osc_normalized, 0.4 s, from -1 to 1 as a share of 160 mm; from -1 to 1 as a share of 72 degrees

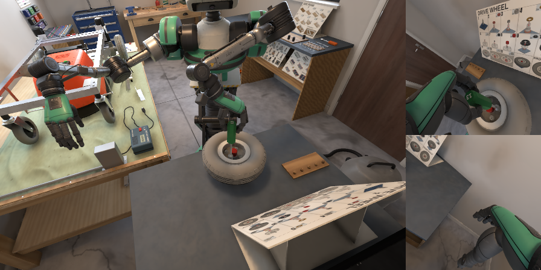R 584 -436 281, 0 0 -100, 89 46 0, 95, tips 15 -8 124, 21 102 126, 4 102 125, -12 103 122, -27 100 104. L 527 79 257, 1 -1 -100, -1 -100 1, 24, tips 15 -25 124, 24 -65 126, 6 -63 125, -10 -40 65, -21 -39 59. Base. Camera 1016 50 690, -72 -11 -69, -8 99 -7

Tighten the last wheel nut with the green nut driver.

[0.000, 0.000, 0.000, 0.000, 0.000, 0.000, -0.99, 0.000, 0.000, 0.000, 0.000, 0.000, 0.000, 0.000, 0.000, 0.000, 0.000, 0.000, 0.000, 0.000, 0.000, 0.000, 0.005, 0.002, 0.002, -0.003, 0.001, -0.260, 0.83, 0.001, -0.007, 0.000, -0.004, 0.009, -0.002, 0.003, 0.008, 0.000, 0.000, 0.001, -0.017, 0.005, 0.000, -0.020, 0.000, 0.000, 0.000]
